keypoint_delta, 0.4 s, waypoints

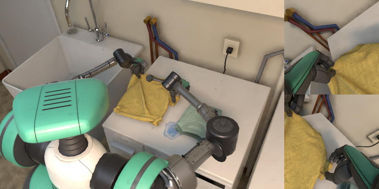R 72 952 905, 0 100 1, 38 -1 93, 38, tips 15 21 124, 21 73 126, 4 73 125, -12 74 122, -27 76 110. L -101 952 1063, 1 100 0, -42 1 -91, 0, tips 16 -44 122, 22 -57 125, 4 -54 124, -12 -51 122, -28 -54 109. Base. Camera 1831, -6 71 70, 100 9 0

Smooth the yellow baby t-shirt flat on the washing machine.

R500511500498500496502500504t500500500i500500500m500500500r500499500l500500500 L500500500500500500500500500t503474486i498517492m501505497r500499500l500500500 B500500500
